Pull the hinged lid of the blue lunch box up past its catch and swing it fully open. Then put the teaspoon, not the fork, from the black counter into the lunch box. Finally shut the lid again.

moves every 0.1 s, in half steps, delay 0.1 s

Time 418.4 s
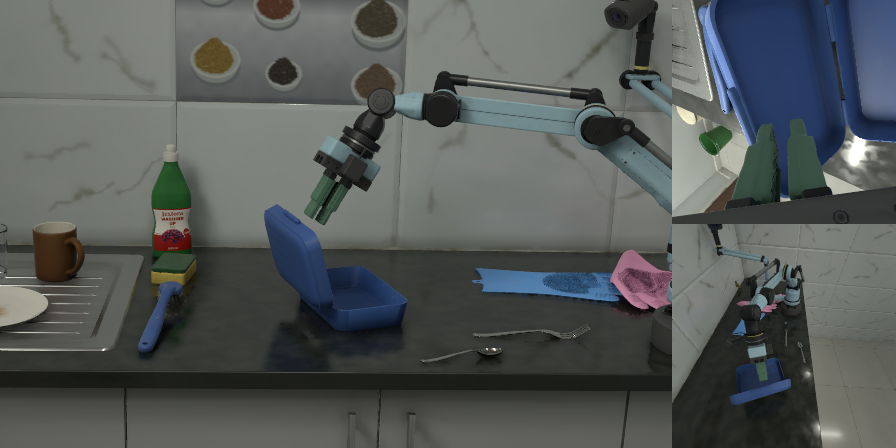C517 R501631699451585480583553518023

R592522444470558491500
R597532441465562490500
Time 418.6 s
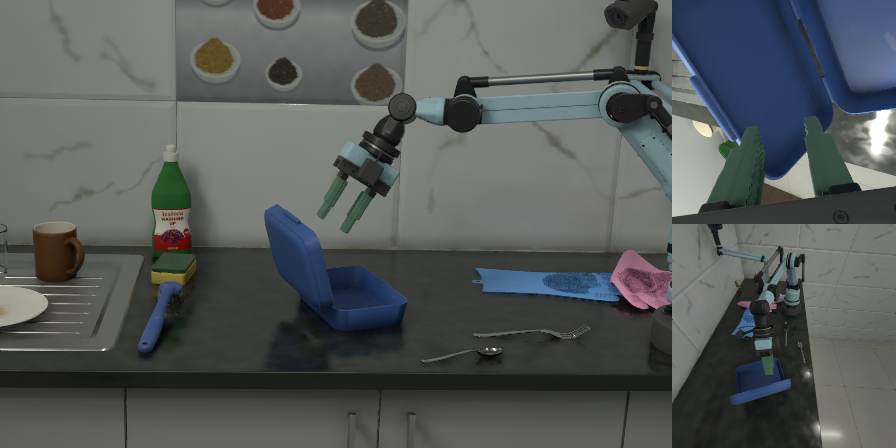C517 R508632696450584481586551502036

R596538437464562490500
R594542437463562488500
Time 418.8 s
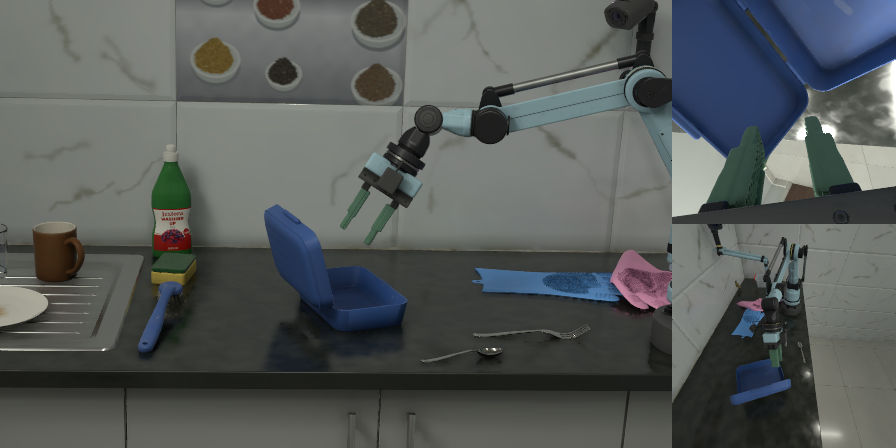C517 R517635690448583482585548478036

R594544437463562488500
R591546436464562490500
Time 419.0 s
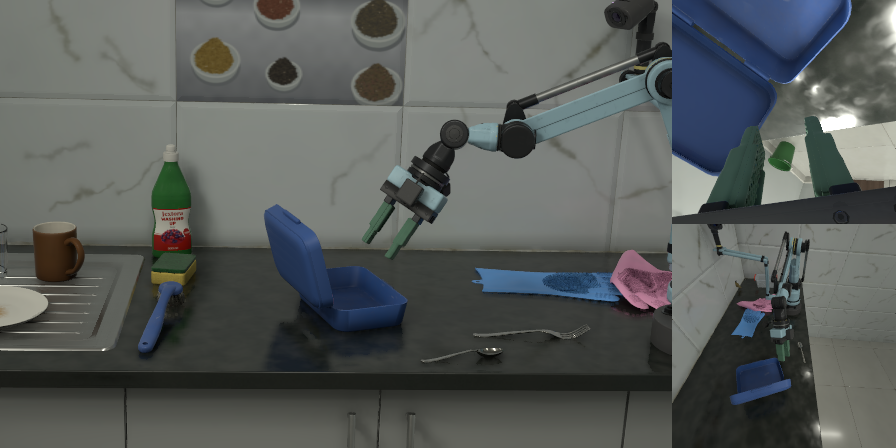C517 R527640684447583482579541455036

R589550437464560490500
R589552437462560491500
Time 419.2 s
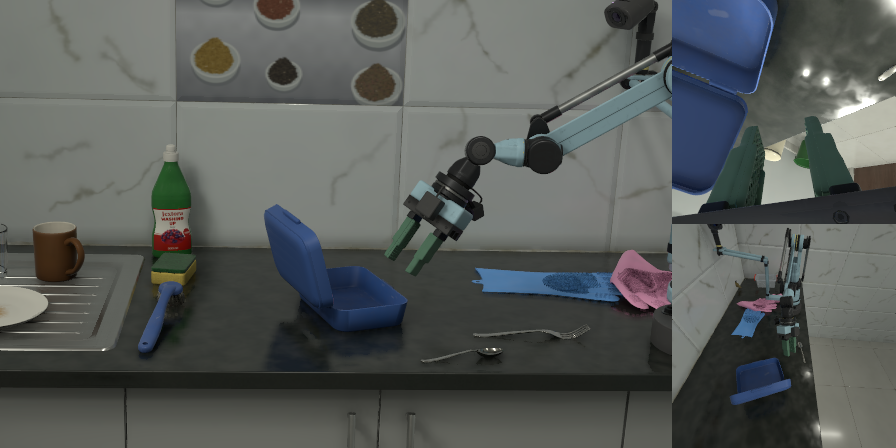C517 R538645676445582483566530431036

R590554439462560491500
R586554440464558492500
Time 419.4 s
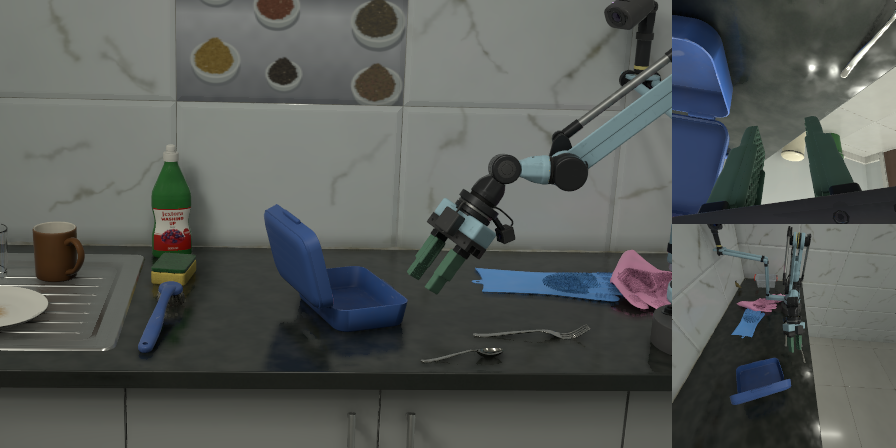C517 R547651670444581484551518416036

R574550448469550493500
R558542459473540494500
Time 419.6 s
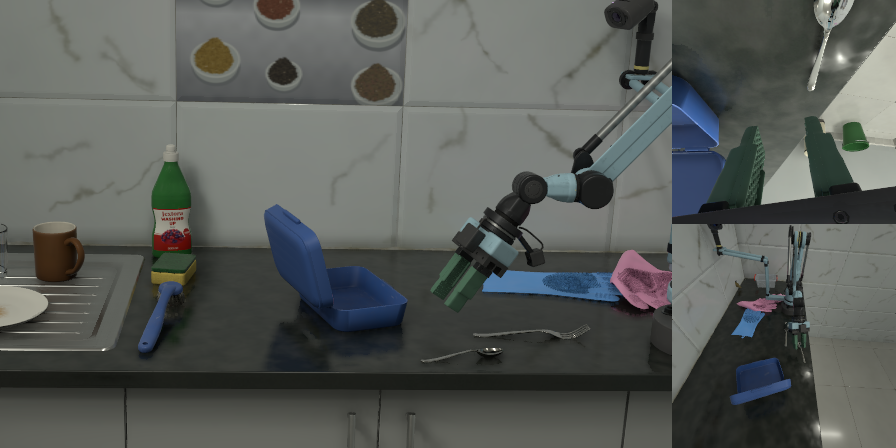C517 R555656665443581485535508407036

R537528476484524497500
R515512489493510498500
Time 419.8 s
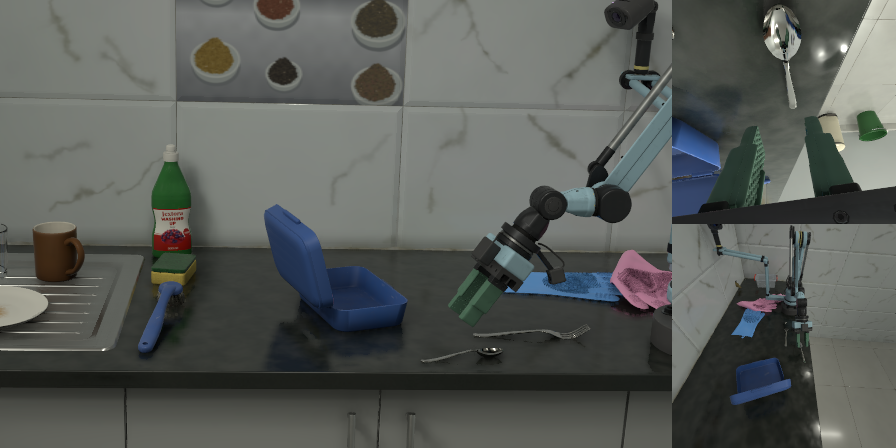C517 R558659663443581485527502404036

hold
hold
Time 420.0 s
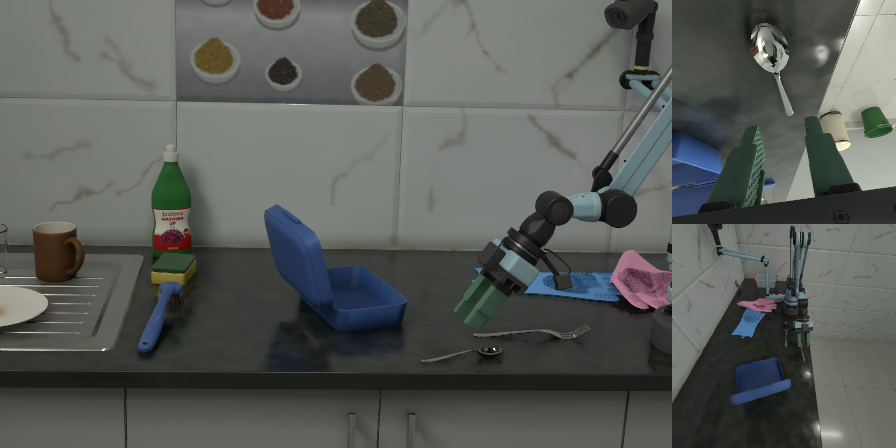C517 R559659662442581486524500403036

hold
R493516498
R488532495500498500500
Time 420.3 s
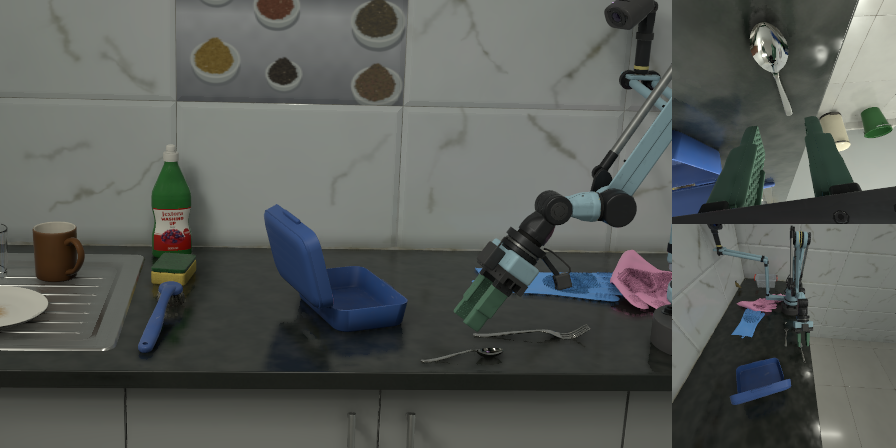C517 R559660662443581486525500403036

R483544493500496500500
R483544493500494500500
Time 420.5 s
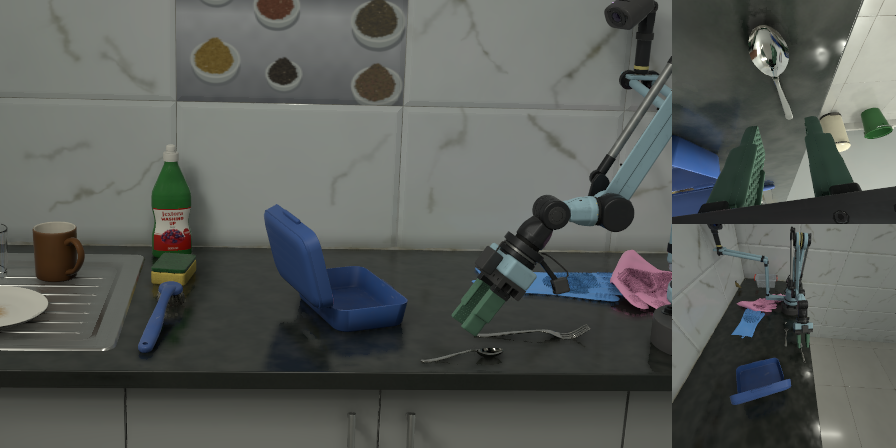C517 R558663661443581485525500403036

R484540495
R489532497
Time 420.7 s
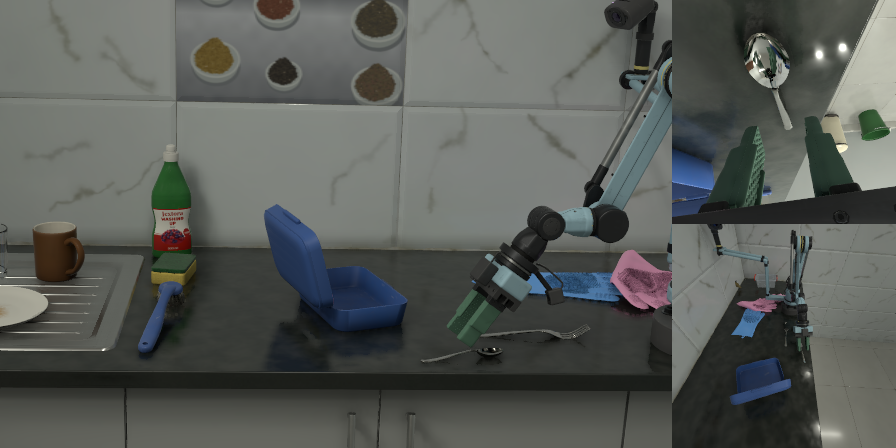C517 R556667661443581484527500404036

R493524498
R495518497
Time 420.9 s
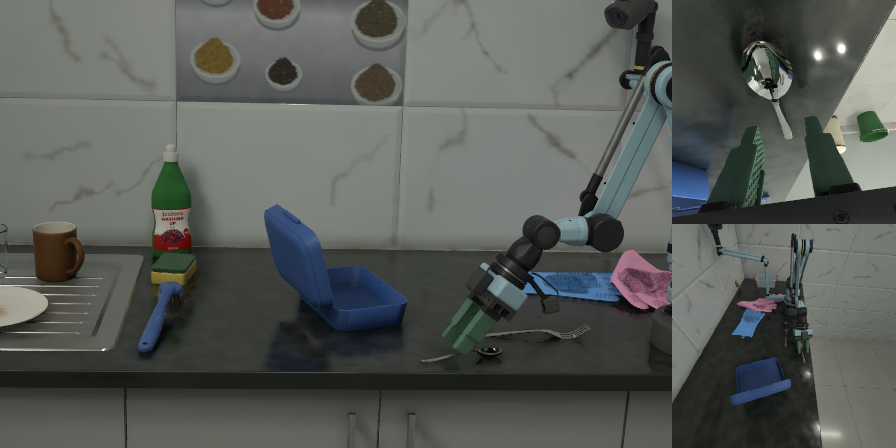C517 R555671660443581484528500404036

R496512499
hold
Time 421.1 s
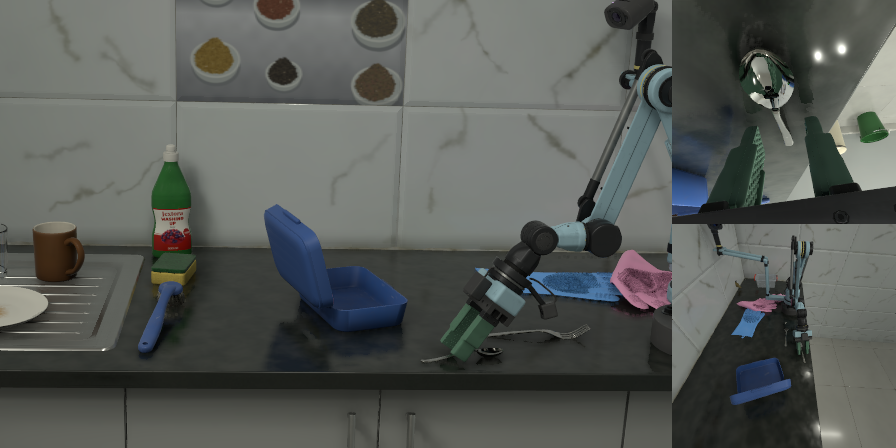C517 R555672660443581484527500404036

R500500500
hold
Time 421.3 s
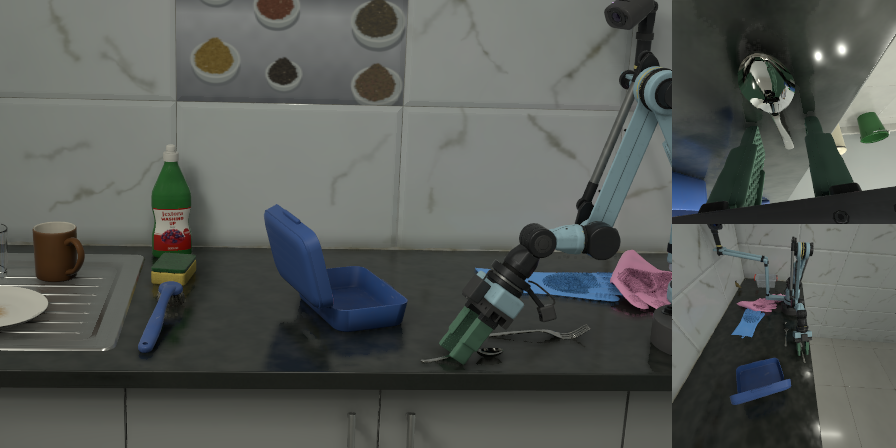C517 R554673660443581484528500404036

hold
R500500500500500500464
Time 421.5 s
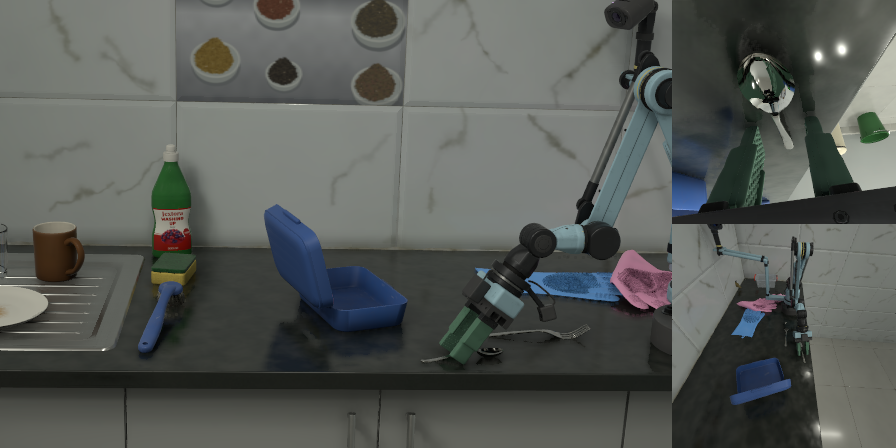C517 R554673660443581484527500404036

hold
hold
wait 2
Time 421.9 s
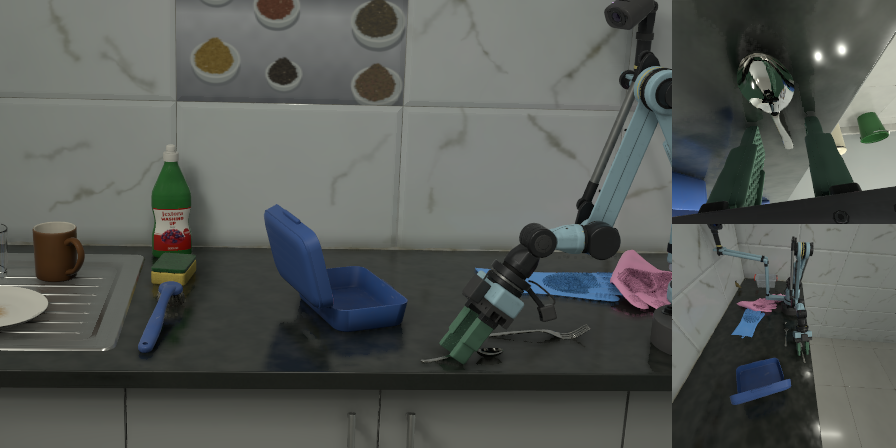C517 R554673660443581484527500404036

hold
hold
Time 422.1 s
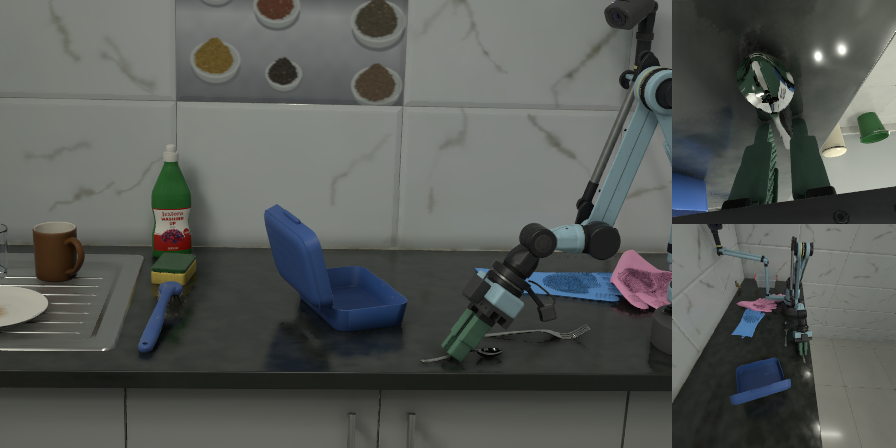C517 R554673660443581484527500404009

hold
R497490503500502500500
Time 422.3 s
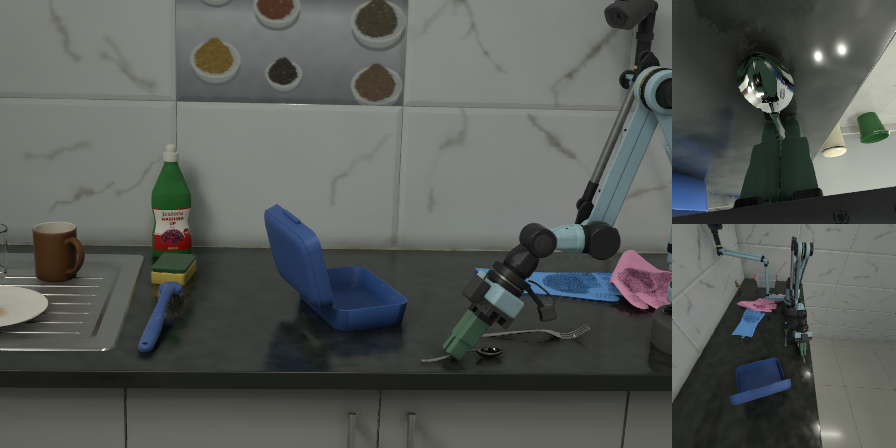C517 R554673660443581484527500404005

R493474511500506500500
R482456524500516500500
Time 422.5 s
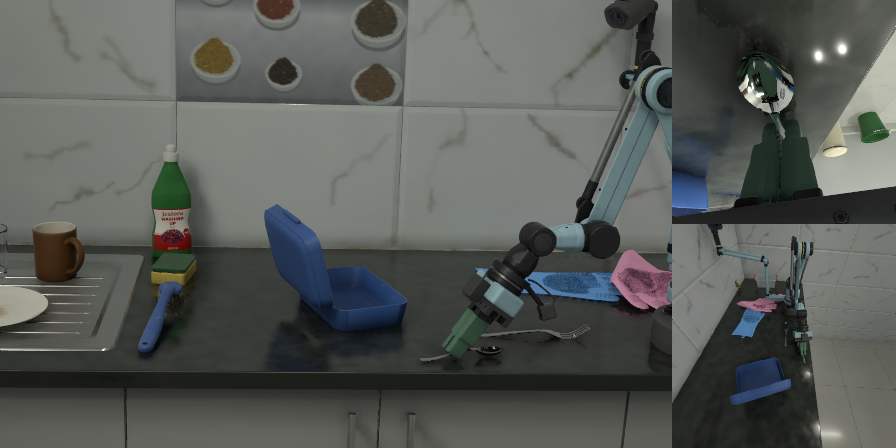C517 R554671661443581485526500403005

R470440539500528500500
R456434555500540500500
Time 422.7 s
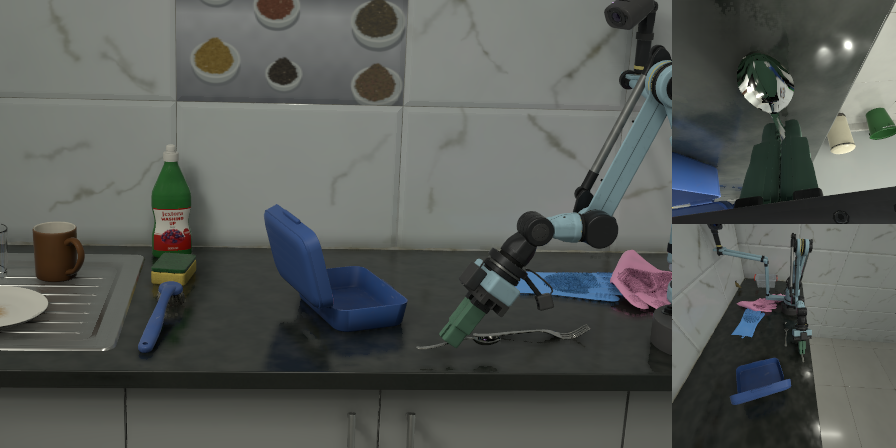C517 R551665664442581489518500402005

R446438569500550500500
R440448577501554502500
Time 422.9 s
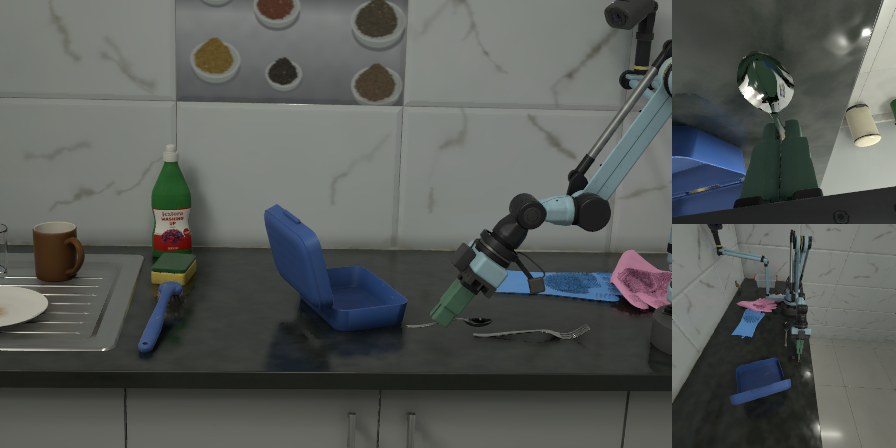C517 R546659671442581499502500400005

R439458580501556502500
R439468582501558502500
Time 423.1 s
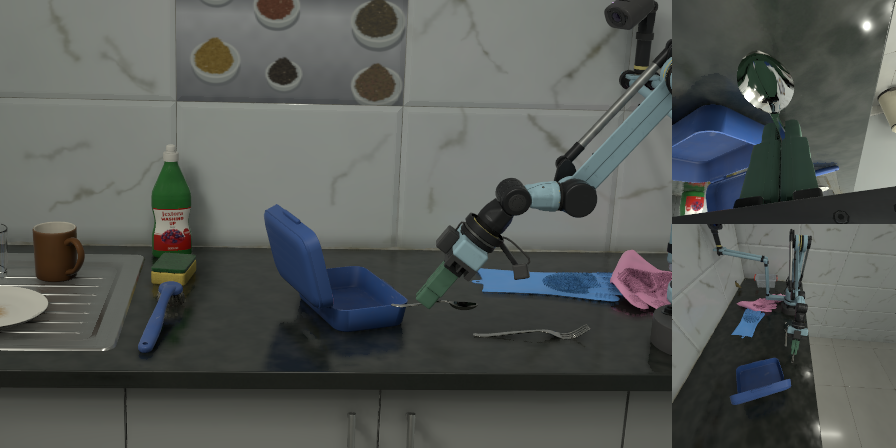C517 R540654678442581510483500401005

R441478581500558500500
R443484580500558500500
